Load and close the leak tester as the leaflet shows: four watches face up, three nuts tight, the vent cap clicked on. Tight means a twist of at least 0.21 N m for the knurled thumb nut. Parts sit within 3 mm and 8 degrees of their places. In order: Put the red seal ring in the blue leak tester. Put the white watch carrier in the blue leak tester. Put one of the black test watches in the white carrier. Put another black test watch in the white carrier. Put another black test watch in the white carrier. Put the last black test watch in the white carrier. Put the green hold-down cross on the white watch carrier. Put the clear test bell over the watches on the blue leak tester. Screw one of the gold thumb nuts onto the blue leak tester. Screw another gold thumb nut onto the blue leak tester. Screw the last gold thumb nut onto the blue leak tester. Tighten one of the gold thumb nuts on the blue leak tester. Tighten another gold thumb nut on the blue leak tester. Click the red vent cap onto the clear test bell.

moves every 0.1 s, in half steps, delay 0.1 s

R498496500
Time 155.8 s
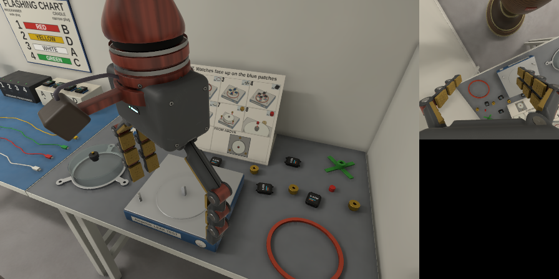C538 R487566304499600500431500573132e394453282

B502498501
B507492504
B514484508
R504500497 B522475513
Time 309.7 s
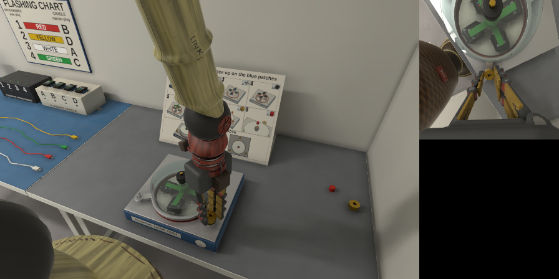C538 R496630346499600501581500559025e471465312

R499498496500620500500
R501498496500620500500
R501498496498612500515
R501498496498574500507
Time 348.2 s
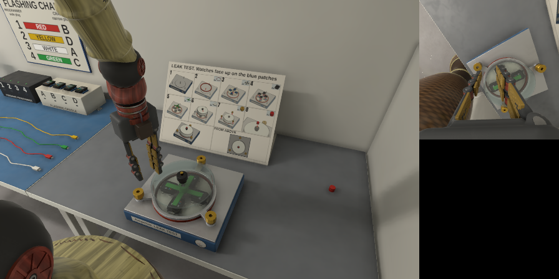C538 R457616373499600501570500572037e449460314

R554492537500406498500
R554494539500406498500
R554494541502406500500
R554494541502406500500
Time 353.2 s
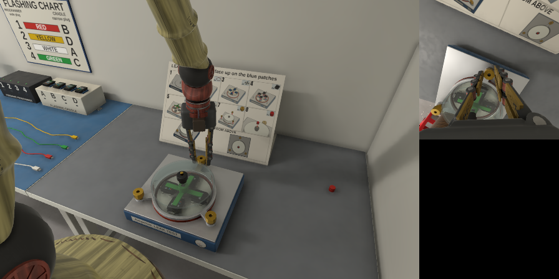C538 R490630399500600501600500505029e468477339

hold
R500482498
R499454496500498500500
R501434492500478500505
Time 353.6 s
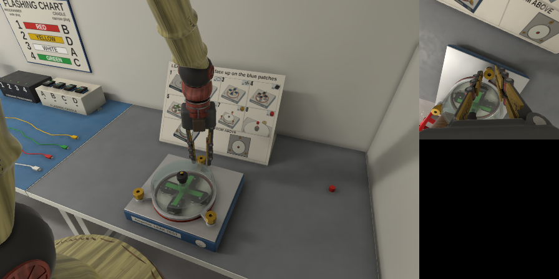C538 R490630399500600501600500505032e467476339

R503432481500442500500
R508444469500414500500
R508454456500404500500
R509462446500402500500
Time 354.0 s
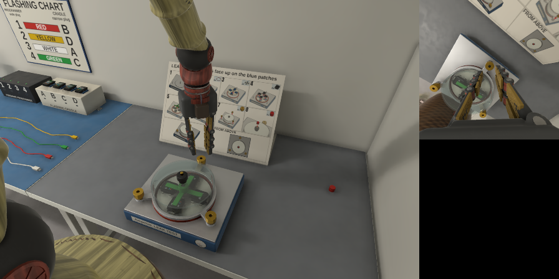C538 R490618395500600501592500538032e465469330

R508470438498402500500
R507480434498402500500
R505486435498402500500
R507492436500402500500
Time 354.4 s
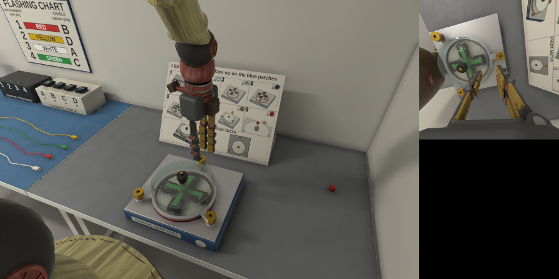C538 R491612386499600501555500583037e463463320

R509494436500400500500
R509496436500400500500
R511498436498402498500
R511502436498402498500
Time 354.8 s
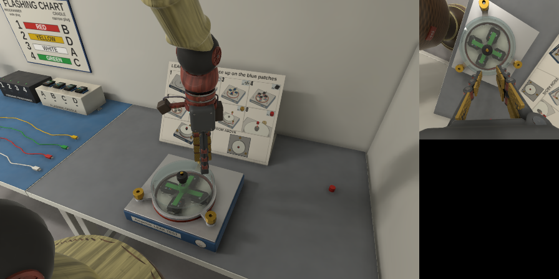C538 R493611371499600501481499598037e462460312

R511504434498402500500
R509506434500402500500
R509512436500402500500
R508520440500400498500
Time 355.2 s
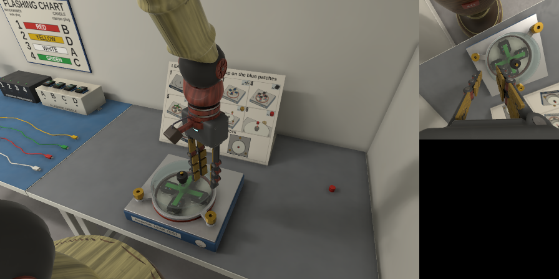C538 R495612359499600500423499564037e462459306

R509530446500400498500
R506542457498410498500
R502554469498426500500
R500558484500450500500
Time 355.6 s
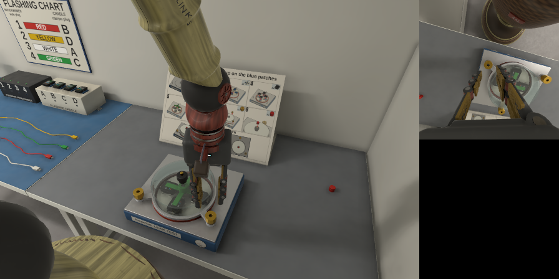C538 R496617349500600500400500509037e464460304

R501554492500476500500
R501536496500494498463
hold
R500500498
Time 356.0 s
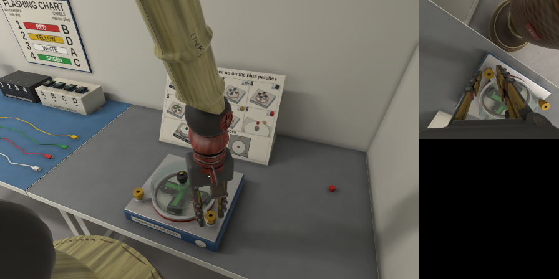C538 R497629346499600499402499479037e470466311

hold
R500498498
hold
hold
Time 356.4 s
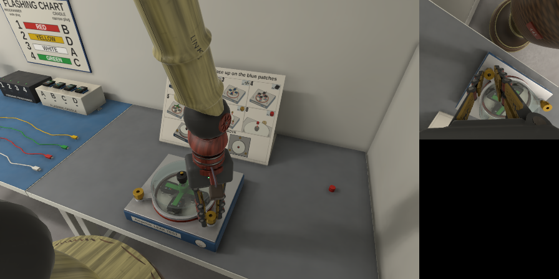C538 R497630346500600499402500479026e470466311

hold
hold
hold
R502498498500546500500
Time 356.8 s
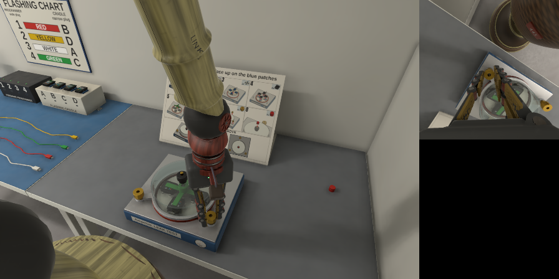C538 R497630346500600499402500479025e470466311

R502498498500592500500
R502498498502616500500
R502498498502618500500
R504496497500618500500
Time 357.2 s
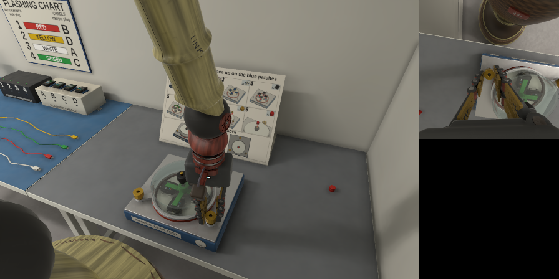C538 R497630346500600499404500529025e470466311

R504496497500618500500
R504496497500620500500
R504496497500620498500
R504498497500620498500
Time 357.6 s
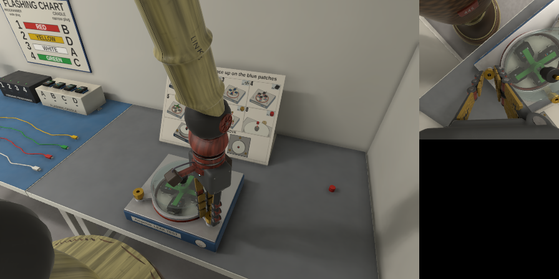C538 R497630346499600500456500590025e470466311

R504498497500620498500
R503498495502620498500
R503498495500620498500
R503498495500622498500
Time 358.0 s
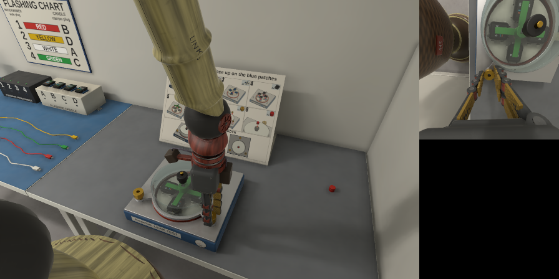C538 R496630347499600500536500593025e470466311

R501498496500616500500
R501498496502576498500
R503498495500532500500
hold
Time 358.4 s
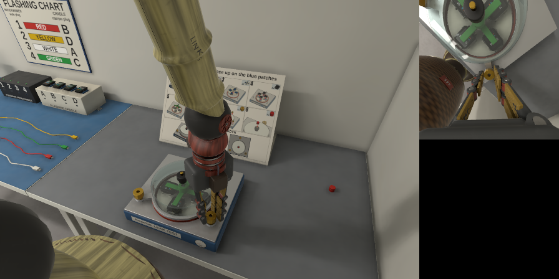C538 R497630347499600501589500546025e470466311

hold
R501498494500526498500
R501498494498546498500
R501498494498540500500
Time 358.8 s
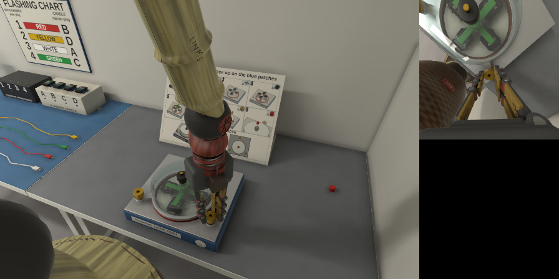C538 R497630347499600501592500539025e470466311

hold
hold
R502498498500500498500
hold
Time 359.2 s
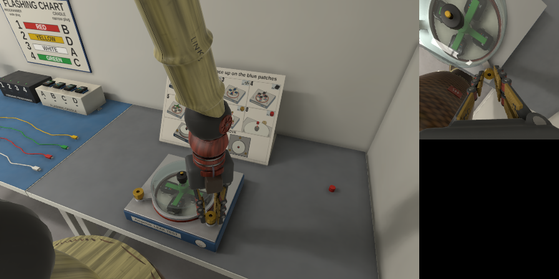C538 R497630346499600500597501523025e470466311

hold
hold
R502496498500500500514
R502496498500500500507
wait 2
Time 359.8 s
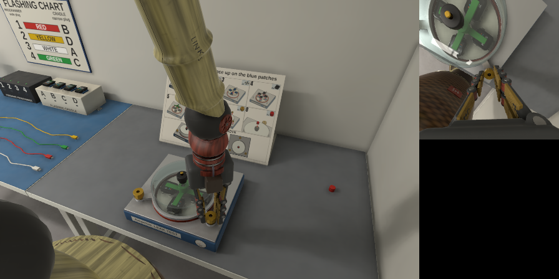C538 R497630346499600500597501523025e470466311

hold
hold
hold
hold
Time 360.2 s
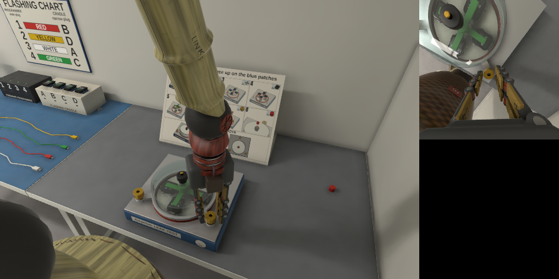C538 R497630346500600500597500523032e470466311

R502484498
R503458495500498500500
R527444504502486500500
R564454521502470500500
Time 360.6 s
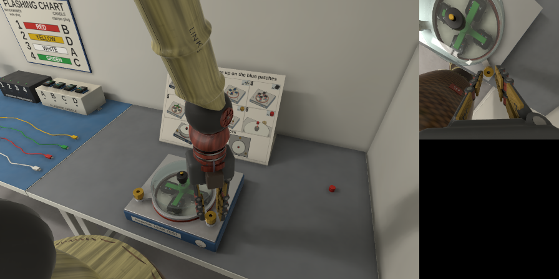C538 R497625346500600500597500524032e468464309

R594478539500458500500
R612500549498452500500
R614512549498450500500
R611516543500450498500
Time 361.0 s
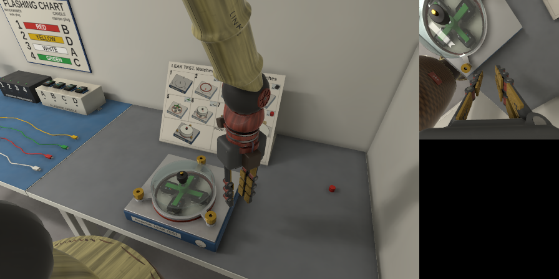C538 R513622353499600500588501547032e475465311

R608512539502450498500
R608512537502450498500
R612514539502450498500
R613518541502450498500
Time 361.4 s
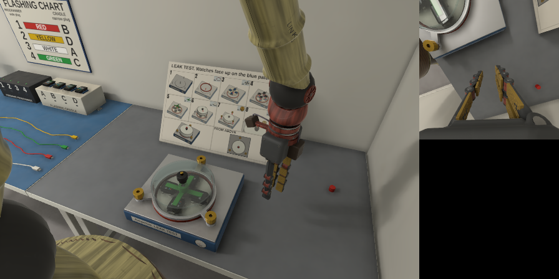C538 R539625363498600500563501578032e489473318

R613518541502450498500
R611516543502450498500
R607518544502450498500
R605518544502450498500
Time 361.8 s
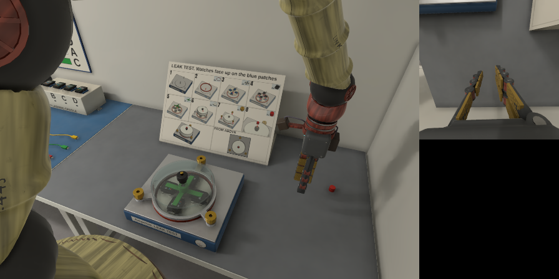C538 R562630372498600500532501595032e503484325

R603520542501452496500
R598518537501454496500
R583520529502462498500
R562524522502474498500
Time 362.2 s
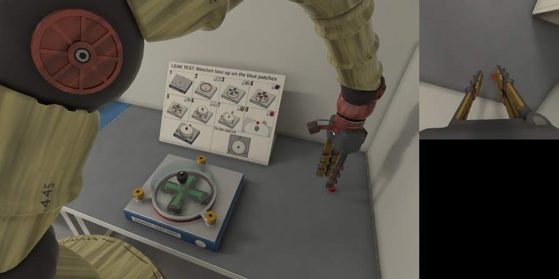C538 R582634379499600499500501600032e515497330

R534522515502486498500
R513510506
R500498502502498498500
hold
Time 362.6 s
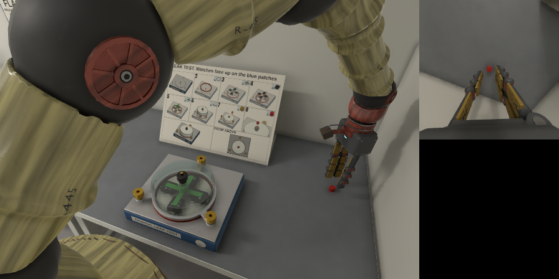C538 R589638382499600500490500600032e521505333

hold
hold
hold
R496496501
R494496503
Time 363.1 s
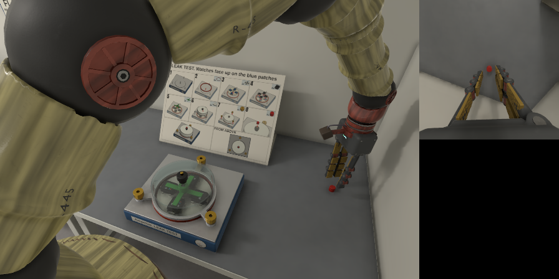C538 R589638382499600500490500599032e521505333

hold
hold
hold
R498510498
R498524498
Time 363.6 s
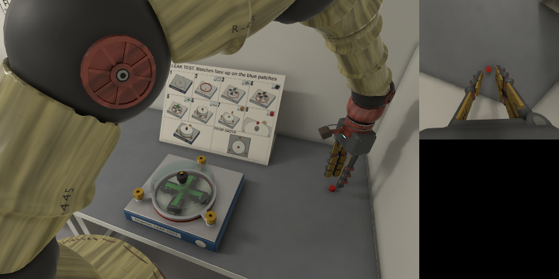C538 R589638383499600500490500599032e521505333

R495534497
R496530499
R494522497
R494512497
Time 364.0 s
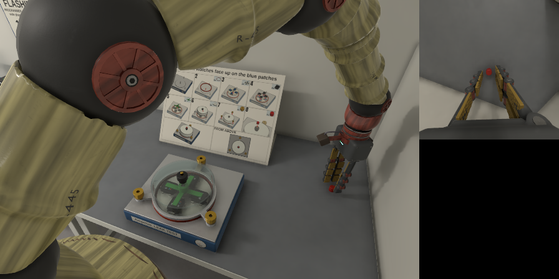C538 R589644382499600500490500600032e522509334

R494506497
R496500499
hold
R498496500500500500468
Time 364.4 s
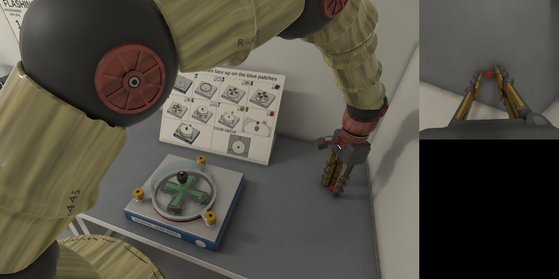C538 R588647382499600500490500600032e523510334

hold
hold
hold
hold
hold
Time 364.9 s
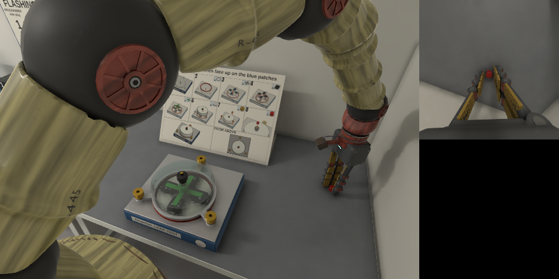C538 R588647382499600500490500600024e523510334

hold
hold
R498492498
R498480500
